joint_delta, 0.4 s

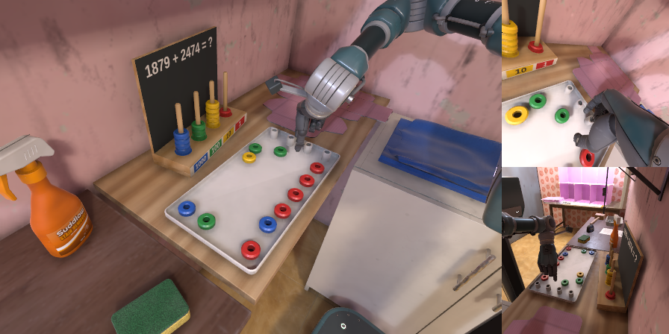R joints 91 32 -112 123 -122 103 -30, 447 -98 63, 4 3 -100, 57 -82 0, 27, tips 15 17 124, 15 76 126, 7 44 74, -10 40 66, -21 39 59. Torso joints 687. Camera 170 425 457, 48 -59 -65, -74 -67 6

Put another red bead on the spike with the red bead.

R473478494569546563569501t500500500i500500500m500501499r500500500l501500499
